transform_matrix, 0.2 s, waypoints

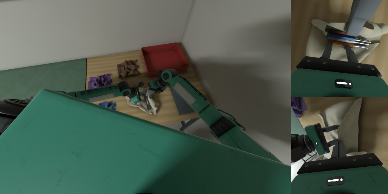R 489 123 92, -28 50 -82, 41 -71 -57, 2. L 480 161 18, 27 -46 -84, -86 -50 0, 45. Base. Head 18 62. Camera 116 22 780, 44 14 -88, 31 -95 0
right matrix: 0.868 0.409 -0.283 0.489 0.497 -0.710 0.499 0.123 0.003 -0.573 -0.819 0.092; gripper: 0.002
left matrix: 0.424 -0.863 0.273 0.480 -0.728 -0.505 -0.464 0.161 0.538 -0.002 -0.843 0.018; gripper: 0.045
base: 0.000 0.000 0.000
head: 0.315 1.082

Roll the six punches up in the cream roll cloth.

right matrix: 0.867 0.409 -0.283 0.489 0.498 -0.709 0.500 0.124 0.004 -0.575 -0.818 0.092; gripper: 0.001
left matrix: 0.425 -0.863 0.273 0.480 -0.729 -0.505 -0.462 0.160 0.537 -0.003 -0.844 0.017
head: 0.313 1.083
